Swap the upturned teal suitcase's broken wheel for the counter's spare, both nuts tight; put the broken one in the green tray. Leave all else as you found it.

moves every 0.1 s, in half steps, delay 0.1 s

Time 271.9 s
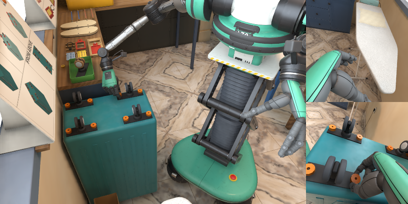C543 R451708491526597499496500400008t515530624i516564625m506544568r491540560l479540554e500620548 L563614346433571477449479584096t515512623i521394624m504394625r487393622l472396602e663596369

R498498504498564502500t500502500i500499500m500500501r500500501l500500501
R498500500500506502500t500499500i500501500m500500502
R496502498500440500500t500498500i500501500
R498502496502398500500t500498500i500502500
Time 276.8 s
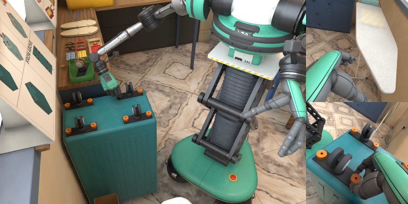C543 R451708491524596510538500407009t515530624i516565625m507544569r490540561l479540555e494624537 L563614346433571477449479584096t515512623i521394624m504394625r487393622l472396602e663596369

R498500504498622500500t502512497i501486496m500500497r500501497l500501498
R500498506498612502500t501508498i501492498m500500499r500500499l500500499
R500498504498568502500t500502500i501499500m500500501r500500501l500500501
R498498500498510502500t500499500i501501500m500500502
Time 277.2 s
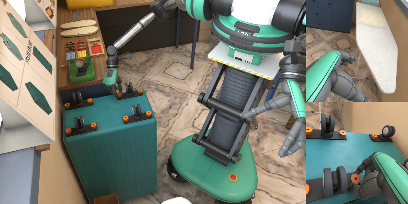C543 R451707491524596490459501409009t515530624i515564625m507544565r490541558l479541553e508619555 L563614346433571477449479584096t515512623i521394624m504394625r487393622l472396602e663596369

R496500498500444500500t500498500i500501500e463512466
R498502496502400500500t500498500i500502500
R498498494500384500500t500498500i500502500
R500498496500386500500
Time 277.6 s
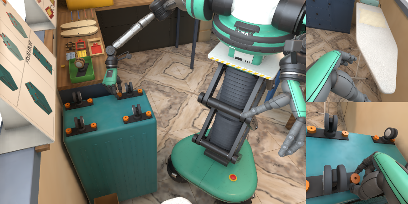C543 R451708491526597496482500402013t515528624i516567625m507544567r491541559l479540554e503621550 L563614346433571477449479584096t515512623i521394624m504394625r487393622l472396602e663596369

R502496498500386500500
R504496498502384500500t500498500m500500503r500500502l500499502
R506498496504380498500t500498500i500501500m500500505r500499503l500498503
R506498498504378498500t500501500i499500500m499500507r500500506l500499505
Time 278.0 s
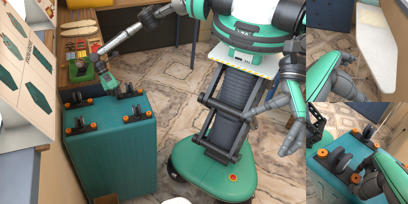C543 R451708491521597514558499419015t515526624i516568625m507544568r491540560l479540554e490625531 L563614346434571477449479583096t515512623i521394624m504394625r487393622l472396602e663596369

R504498498502408498500t500504500i499496500
R502498500502454500500
R500498502t500504500i500495500
Rt500499500i500497500
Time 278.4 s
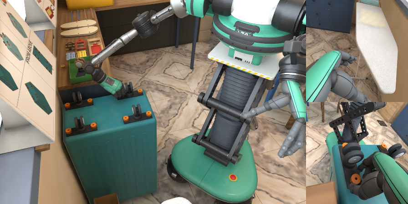C543 R450707491509597524594500467012t515528624i515567625m506544574r491540566l479539559e486626519 L563614345434571477449479583096t515512623i521394624m504394625r487393622l472396602e663596369

R500500500t501503499i501495499m500500499
Rt501509498i502489497m500500497r499500497l500500498
Rt501514496i502485495l501500497
R500498500500516500500m500500497
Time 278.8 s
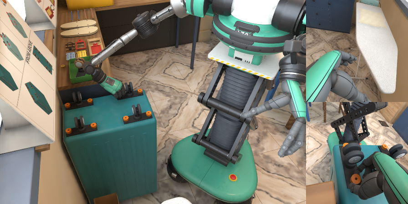C543 R451707491509597525595500467010t516529624i515565626m506544573r490540565l479539559e486626519 L563614346434571477449479583096t515512623i521394624m504394625r487393622l472396602e663596369

R498500502500560500500m500500497r500500497l501501497
R496500504498600500500m500500497
R494498504498618500500m500500497r500500497l500500498e530486589
R496498504498618502500t502513497m500500497r500501497l500500498
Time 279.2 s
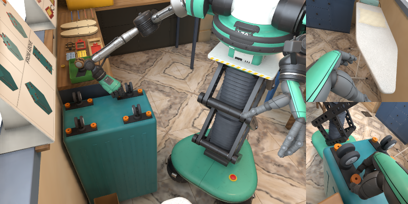C543 R451708491517596520577500436009t515530624i515564625m506544569r490540561l479540555e488626525 L563614345433571477449479584096t515512623i521394624m504394625r487393622l472396602e663596369

R496498504498614502500
R496498504498612502500m500500497r500501497l500501498
R498500504498616500500
R498500504498620502500t502511497i502488497m500500498l500500498
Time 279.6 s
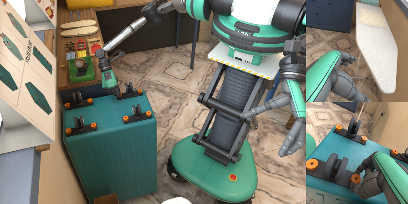C543 R451708491526596502508500400009t515530624i515564625m506544566r490541558l478540553e498621545 L563614346433571477449479584096t515512623i521394624m504394625r487393622l472396602e663596369

R498498504498590502500t500505499i501495499m501500500r500501500l501500500
R498498502498542502500t499500500i500501500m500500502r500500501l500500501
R498500498500476500500t499499500m500500502
R498502496500418500500t500499500i500502500e446520448
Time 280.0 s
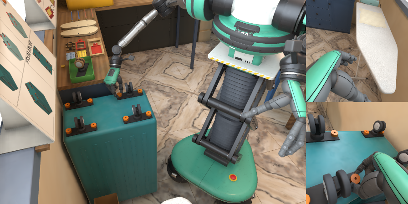C543 R451707491523597487450500413010t515529624i516565625m507544565r490542557l478541552e509617557 L563614346433571477449479583096t515512623i521394624m504394625r487393622l472396602e663596369

R498500494500388500500t500498500i500502500
R498496496500384500500t500497500i500503500
R502496498502384500500i500501500
R504496498502382498500t500498500m500500502r500500502l500500501
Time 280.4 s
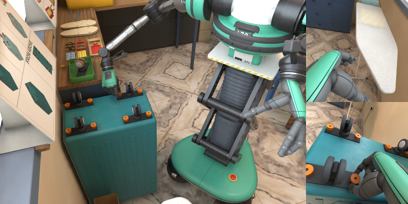C543 R450708491525597503512500401014t515527624i515568625m506544566r490541558l478541553e497621544 L563614346434571477449479583096t515512623i521394624m504394625r487393622l472396602e663596369

R506498498502378498500t500498500i500501500m500500505r500500503l500500503
R506498496502374498500m500500505r500500504l501498505
R504496498502390498500t500505500i500496500m500500506r500499506l501498506
R502496498502434500500r500499505l501499504
